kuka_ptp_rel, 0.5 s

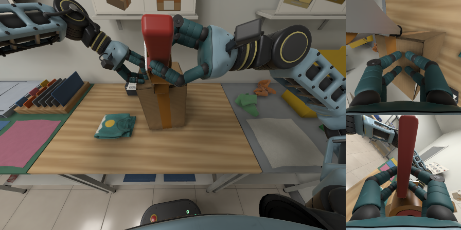R joints 71 64 -42 132 138 -34 9, 345 -18 423, 6 100 -2, 62 -2 79, 15, tips 19 -14 130, 19 17 130, -19 14 130, -19 -17 132. L joints 128 29 -122 76 -20 66 117, 531 36 286, -2 -67 -74, 2 74 -67, 5, tips 19 10 131, 19 -11 131, -19 -11 132, -19 10 131. Torso joints 635. Base. Head -9 49. Camera 129 -13 513, 65 -10 -75, -15 -99 0

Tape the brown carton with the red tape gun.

R: PTP_REL {A1 -0.81, A2 0.23, A3 0.42, A4 0.38, A5 -0.03, A6 0.19, A7 -1.05}
R: GRIP(0.2)
L: PTP_REL {A1 -0.05, A2 -0.05, A3 0.01, A4 -0.11, A5 0.01, A6 0.04, A7 -0.03}
L: GRIP(12.9)
L: SET_thumb({thumb_x -0.9, thumb_y -0.7, thumb_z -0.1})
